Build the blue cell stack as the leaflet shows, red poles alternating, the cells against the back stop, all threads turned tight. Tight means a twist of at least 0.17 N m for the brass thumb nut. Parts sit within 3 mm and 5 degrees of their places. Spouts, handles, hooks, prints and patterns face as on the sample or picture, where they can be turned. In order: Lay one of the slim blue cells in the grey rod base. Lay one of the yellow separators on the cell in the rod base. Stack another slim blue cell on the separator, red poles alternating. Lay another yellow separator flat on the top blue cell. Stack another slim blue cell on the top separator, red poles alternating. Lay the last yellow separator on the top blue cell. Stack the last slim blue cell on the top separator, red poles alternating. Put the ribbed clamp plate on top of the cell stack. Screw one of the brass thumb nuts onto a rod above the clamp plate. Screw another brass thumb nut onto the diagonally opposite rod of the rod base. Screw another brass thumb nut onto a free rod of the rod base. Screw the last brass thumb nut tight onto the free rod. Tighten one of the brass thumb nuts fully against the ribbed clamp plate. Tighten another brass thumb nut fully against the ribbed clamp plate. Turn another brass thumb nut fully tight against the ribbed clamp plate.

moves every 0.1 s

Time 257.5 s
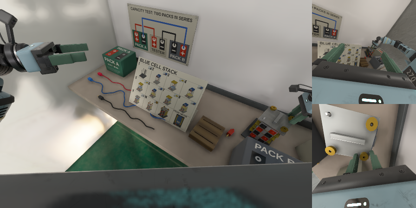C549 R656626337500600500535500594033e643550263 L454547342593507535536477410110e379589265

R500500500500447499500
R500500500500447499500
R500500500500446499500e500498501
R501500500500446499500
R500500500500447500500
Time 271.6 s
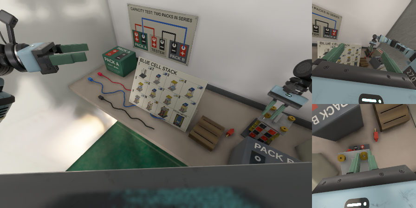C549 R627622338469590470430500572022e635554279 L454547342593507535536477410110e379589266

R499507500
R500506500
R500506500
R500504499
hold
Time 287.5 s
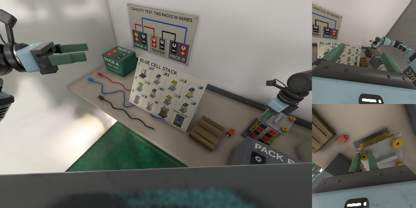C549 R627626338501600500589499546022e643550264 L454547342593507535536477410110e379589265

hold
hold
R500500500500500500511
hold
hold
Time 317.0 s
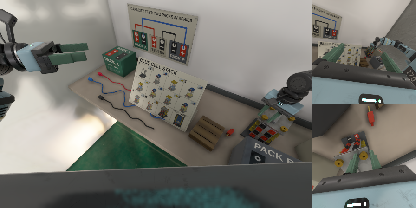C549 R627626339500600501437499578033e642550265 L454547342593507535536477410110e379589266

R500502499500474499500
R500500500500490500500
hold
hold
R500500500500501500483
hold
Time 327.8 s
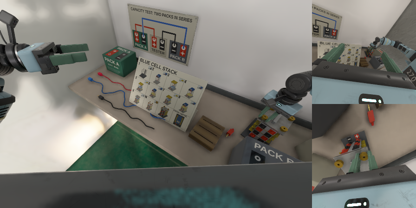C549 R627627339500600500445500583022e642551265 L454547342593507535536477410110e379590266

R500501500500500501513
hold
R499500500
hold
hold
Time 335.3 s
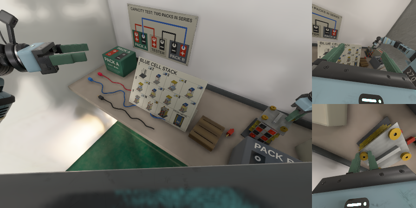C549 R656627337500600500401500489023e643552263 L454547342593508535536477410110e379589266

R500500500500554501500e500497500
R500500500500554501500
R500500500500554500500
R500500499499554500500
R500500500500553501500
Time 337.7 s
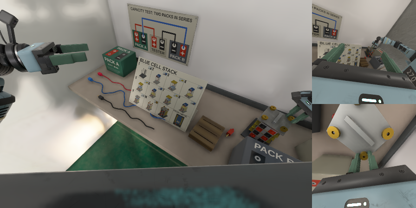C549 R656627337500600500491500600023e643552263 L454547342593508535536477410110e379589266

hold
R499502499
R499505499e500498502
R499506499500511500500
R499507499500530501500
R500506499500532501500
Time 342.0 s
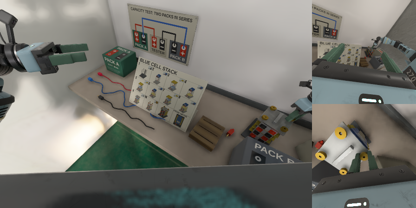C549 R657627337501600501598499521022e643551263 L454547342593507535536477410110e379589266

hold
R500499499
hold
hold
R500499499499501500511
hold
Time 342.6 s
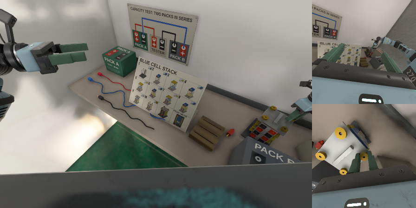C549 R656627337500600500598500521023e643551263 L454547342593507535536477410110e379589265

hold
hold
R500501500500488500500
R500501500500467500500
R500501500500452499500
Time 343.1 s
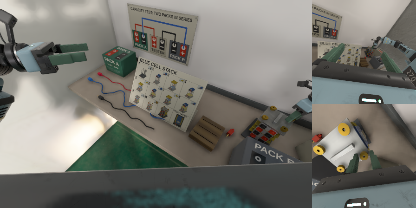C549 R656626337500600500591500542033e643551263 L454547342593507535536477410110e379589266

R500500500500447499500
R500500500500447500500e500498501
R500500500500447500500
R499500500500447499500
R500501499500447499500
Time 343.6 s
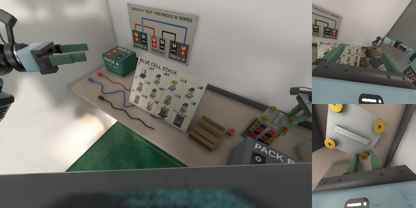C549 R656626336500600500514500599033e643551262 L454547342593507535536477410110e379589265

R500500500500447499500
R500500500500447499500
R500501500500458500500
R500500500500480500500e500497502
hold
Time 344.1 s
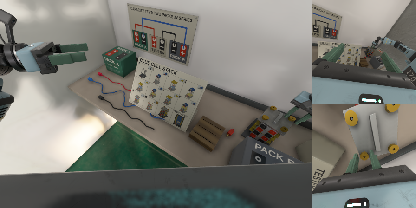C549 R656626336500600501440500580033e643551262 L454547342593508535536477410110e379589265

hold
hold
R500500500500500500483
hold
hold
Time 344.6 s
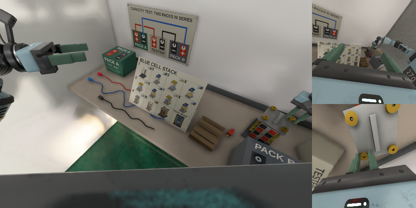C549 R656626336500600501440499580024e643550262 L454547342593507535536477410110e379589265

hold
R500502500
R500505500
R500507500500511500490
R500507500500530501500
R500507500499534501500
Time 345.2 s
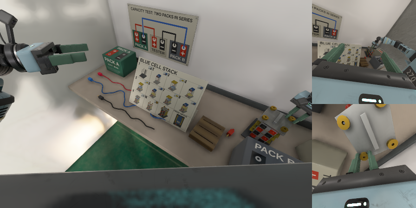C549 R656626337500600501464499593023e644551263 L454547342593507535536477410110e379589266

R501506500499519501500
hold
hold
hold
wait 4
R501505500500520500500
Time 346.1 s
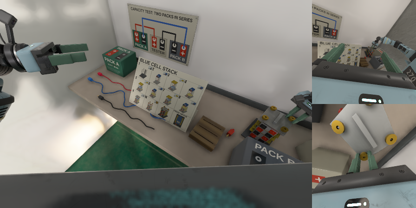C549 R656626337500600500473500596022e643551263 L454547342593507535536477410110e379589266

R501505500500537500500
R500505500500529500500
hold
hold
R501505499501503501500
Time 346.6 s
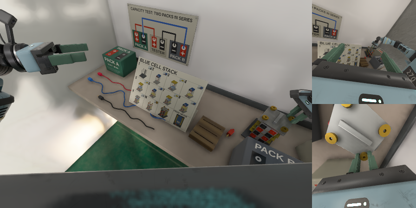C549 R656627337501600500507500600022e643551263 L454547342593507535536477410110e379589266

hold
R500505499500502500500
hold
hold
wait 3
R501505499500522500500
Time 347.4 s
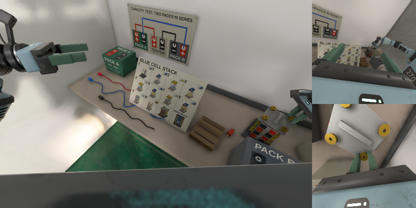C549 R656627337500600500508500600022e643551263 L454547342593507535536477410110e379589265

R501505499500539501500
R500505499500530501500
hold
hold
hold
hold
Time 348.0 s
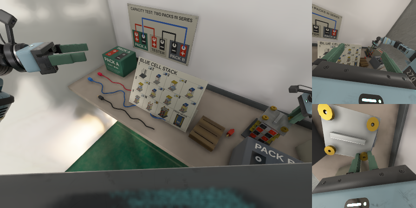C549 R656627337500600500542499591022e643551263 L454547342593507535536477410110e379589265

hold
hold
R500505499500523500500e500497502
R500505499500540501500
R500505499500530501500
hold
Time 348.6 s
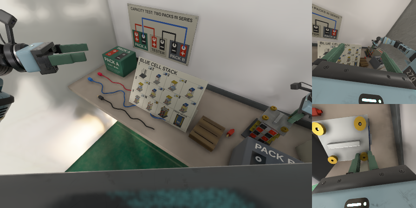C549 R656627337500600501571499571023e643550263 L454547342593507535536477410110e379589265

hold
hold
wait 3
R501505499499523500500
R501505499499540500500
R500504499500531500500
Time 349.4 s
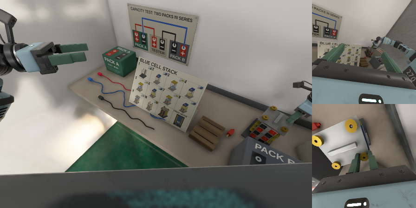C549 R656627337500600500584500554024e643551263 L454547342593507535536477410110e379589265

R500504499500513500500
hold
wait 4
R500502499
R500501499
hold
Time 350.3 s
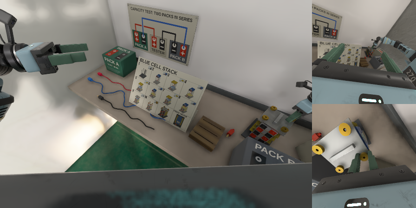C549 R656627337501600500593499537023e643551263 L454547342593507535536477410110e379589265

hold
R500501499500500500510
hold
hold
hold
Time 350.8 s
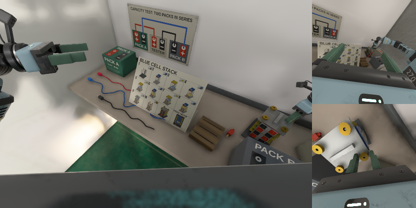C549 R656627336500600500593499537033e643551263 L454547342593507535536477410110e379589265

R500501499500497500500
R500500499500480500500
R500500500500461500500
R500500500500452499500
R500500501500451499500e499498502
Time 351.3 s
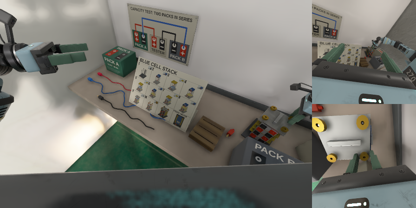C549 R656627336500600500557499582033e643551262 L454547342593507535536477410110e379589265

R500500500500451499500
R500500500500451499500
R500501499499451499500
R500500500500455500500
R500500501500472500500
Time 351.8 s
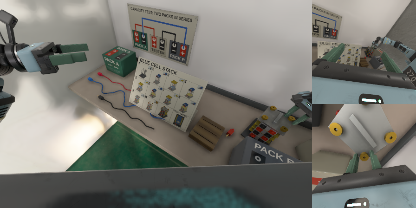C549 R656627337500600500475500597033e643551263 L454547342593507535536477410110e379589266

R501500500500490500500
hold
R500500500
R500500500500500500483
hold
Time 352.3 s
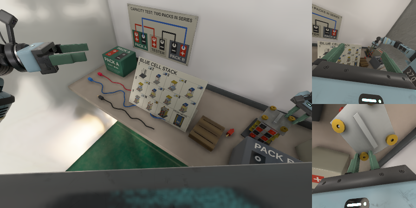C549 R656627337500600500471500596027e643551263 L454547342593507535536477410110e379589266

R500500500
hold
R500501500
R500503500500500500492
R500506500500503500500
R500507500500520500500
R500507500500535500500e500499501
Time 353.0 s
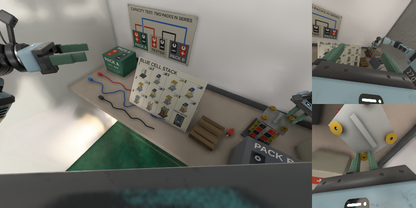C549 R657627337500600501483500599022e643552263 L454547342593507535536477410110e379589266

R500506500500527501500
R500506500500513501500
hold
hold
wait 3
R500503500
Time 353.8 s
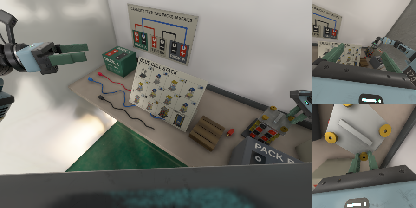C549 R657627337500600500505500600023e643551264 L454547342593507535536477410110e379589266

R500500500501502500512
hold
R500500499
R500500499500501500500
hold
hold
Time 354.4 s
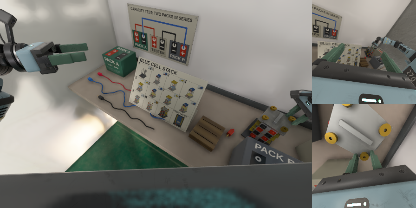C549 R656627336500600500507500600035e643551262 L454547342593507535536477410110e379589266

R499490500500499500500
R497481498500497500500
R493483495500492500500
R489492492500486500500
R487497490500483500500
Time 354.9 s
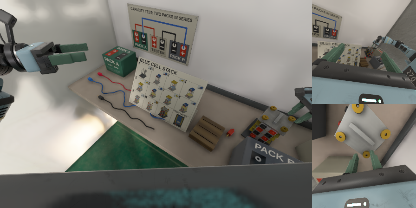C549 R653621335500600501495499600035e645549259 L454547342593507535536477410110e379589266

R487499489499482500500
R486500490499482500500
R486500490500483500500
R486500490500483500500
R487499489500483500500
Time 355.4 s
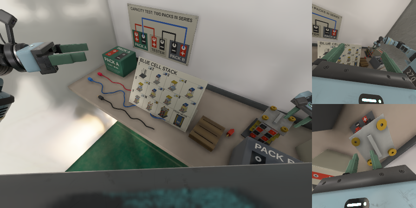C549 R646620329500600500462500593035e647548252 L454547342593507535536477410110e379589265

R486499490500482500500
R487500490500482500500
R488504491500485500500
R490508492500488500500
R494514495499493500500
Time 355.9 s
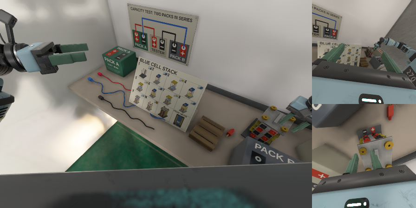C549 R639622323500600501437500577035e648548248 L454547342593507535536477410110e379589265

R498517499
R500512501
R501504500500500500500
hold
hold
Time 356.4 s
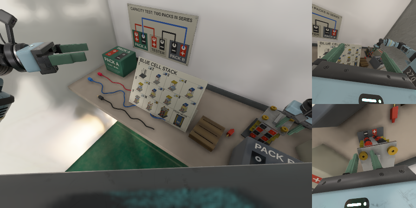C549 R639626323500600500435500576035e647549249 L454547342593507535536477410110e379589265

R500500500500500500497
R500500500500500500497
R500500500500496500500
R500500500500479500500
R500500500500461500500
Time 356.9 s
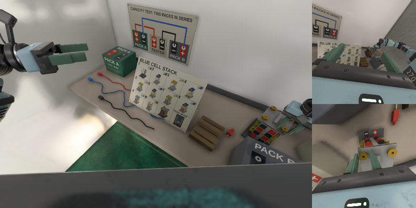C549 R639626323500600500430500571032e647549249 L454547342593507535536477410110e379589265

R500500500500452500500
R500500500500450500500
R500500500500450499500
R500500500501450499500
R499500500500450500500
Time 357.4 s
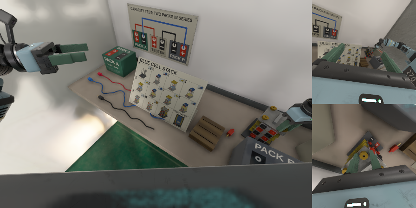C549 R639626323500600500401500489032e647549249 L454547342593508535536477410110e379589265

R500501500500451499500
R500500501500451499500e500497502
R500500500500450500500
R500499500500450500500
R500501499500450499500
